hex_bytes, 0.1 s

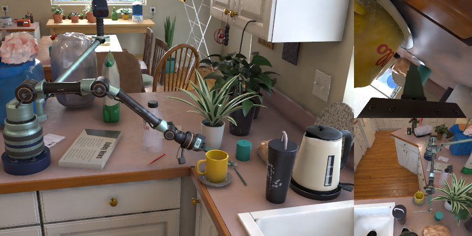R 198 700 1318, 90 43 2, -24 48 84, 0. Camera 743, 1 38 92, 100 -2 0

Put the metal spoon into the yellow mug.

7FB80385E8097F77F4FFF
